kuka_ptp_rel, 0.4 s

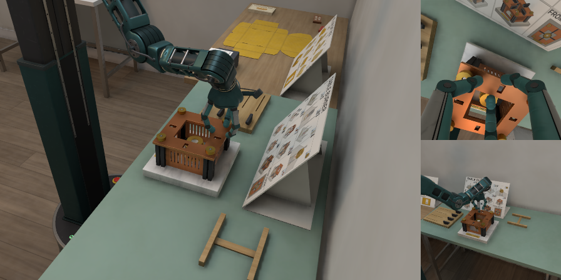R joints 21 36 68 41 -110 87, 546 -110 144, 0 0 -100, -11 -99 0, 39, tips 0 -25 152, 25 15 152, -25 15 153. Torso joints 811. Base. Camera 759 -936 768, -23 75 -62, 94 33 5

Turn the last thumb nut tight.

PTP_REL {A1 -2.10, A2 -5.47, A3 9.58, A4 1.17, A5 -1.78, A6 4.65}
GRIP(42.4)
SET_thumb({thumb_x 0.0, thumb_y -4.4, thumb_z 1.4})
